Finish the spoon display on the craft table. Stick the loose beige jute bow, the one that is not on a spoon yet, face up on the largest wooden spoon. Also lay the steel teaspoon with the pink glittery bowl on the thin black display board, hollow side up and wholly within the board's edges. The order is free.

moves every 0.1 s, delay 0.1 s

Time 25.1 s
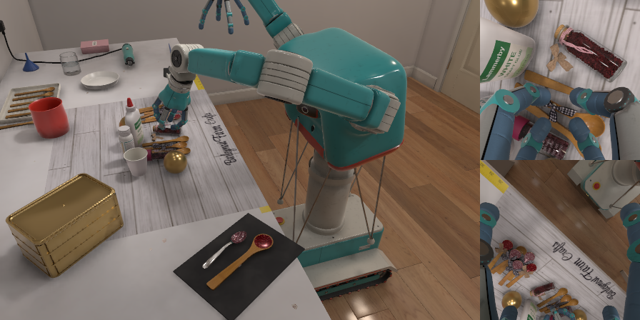C536 R490580547501600499528499404126t500427623i572500623m500572623r428500623e501550614 L451629480462592513532500595028t500521623i520500623m500479623r479500623e524572425

hold
hold
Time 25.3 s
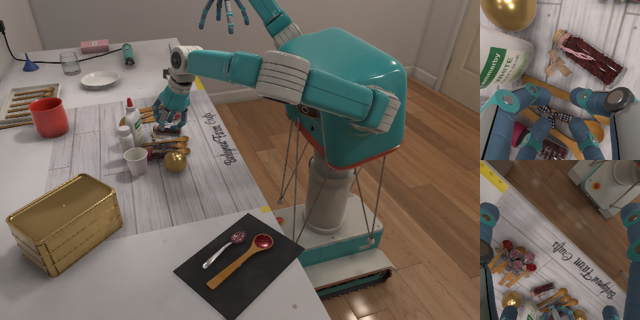C536 R491580547501600499528499404126t500427623i572500623m500572623r428500623e501550614 L450630481462592513531500595028t500521623i520500623m500479623r479500623e523573426

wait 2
Lt500511500i507500499m500506500r506500500
Lt500518502m500511496r510500498
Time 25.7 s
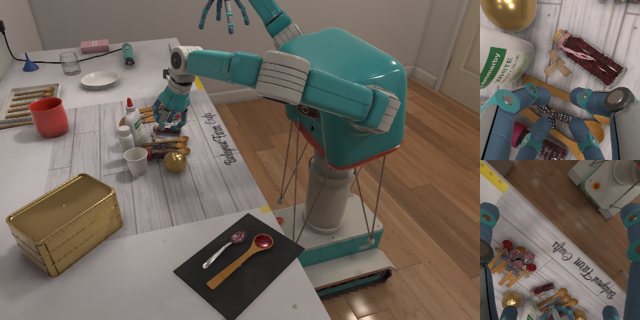C536 R491580547501600499528499404126t500427623i572500623m500572623r428500623e501550614 L450630481462591513531500595028t500521623i520500623m500479623r479500623e523573426

Lt500522503i507500499m500513494
Lt500523501i509500500m500513493r511500496
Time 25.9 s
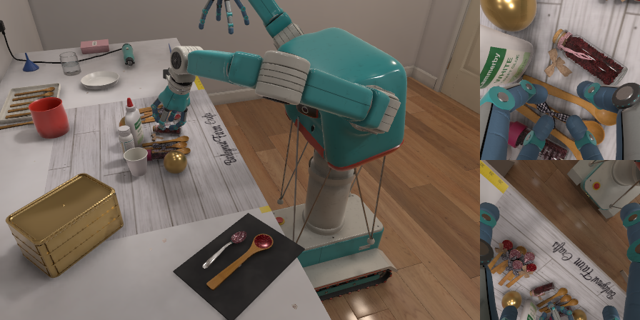C536 R491580547501600499528499404126t500427623i572500623m500572623r428500623e501550614 L450630481462591513531500595034t500533624i525500623m500485622r485500623e523573426

Lt500523499m500512493r510500496
Lt500523497m500511492r510500496
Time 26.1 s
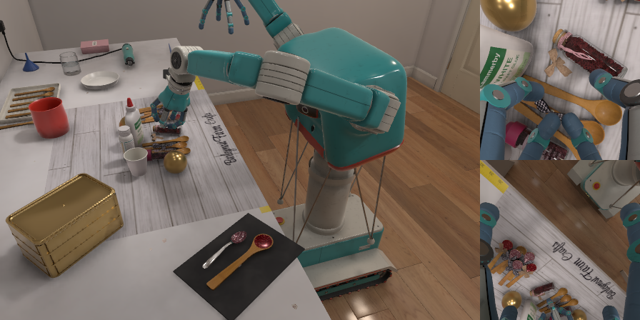C536 R491580547501600499528499404126t500427623i572500623m500572623r428500623e501550614 L450630481462591513531500595040t500546625i529500623m500493617r490500621e523573426

Lt500523495m500511492r510500496
Lt500522493m500511492
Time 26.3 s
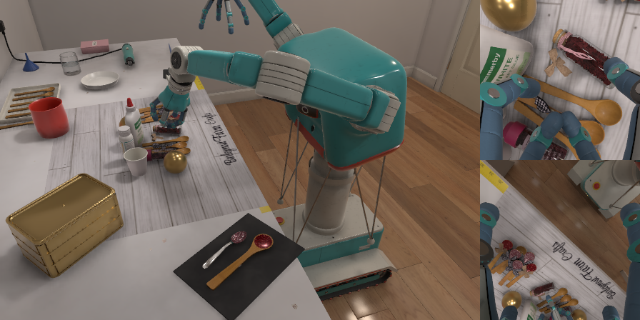C536 R491580547501600499528499404126t500427623i572500623m500572623r428500623e501550614 L450630481462591513531500595052t500560624i532500623m500495616r492500620e523573426

Lt500520492m500511492r510500495
Lt500515493m500510491r511500494
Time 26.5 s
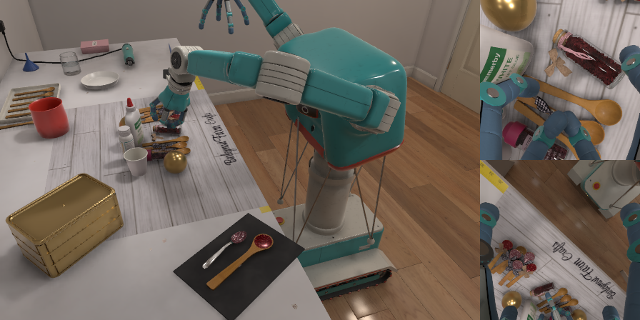C536 R491580547501600499528499404126t500427623i572500623m500572623r428500623e501550614 L450630481462591513531500595058t500571621i533500623m500499613r492500621e523573426

Lt500511495m500509490r509500495
Lt500508496m500509490
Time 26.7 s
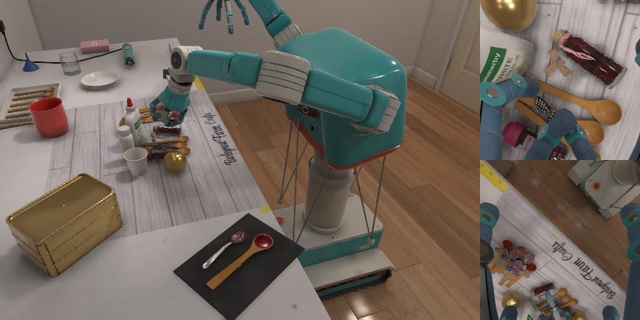C536 R491580547501600499528499404126t500427623i572500623m500572623r428500623e501550614 L450630481462591513531500595062t500583615i533500623m500508606r498500618e523573426

Lt500493505m500505494
Lt500497504m500507490
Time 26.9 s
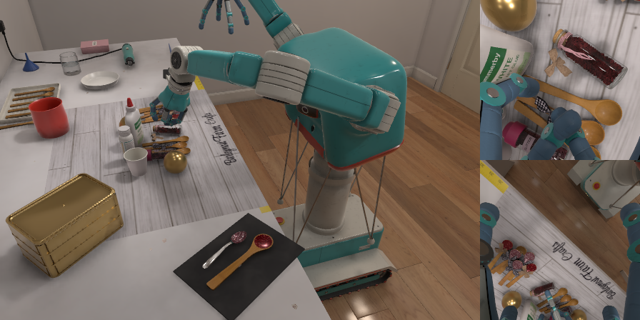C536 R491580547501600499528499404126t500427623i572500623m500572623r428500623e501550614 L450630481462591513531500595062t500588613i533500623m500513600r502500616e523573426

Lt500506496m500505491r501500499
Lt500512492m500504492
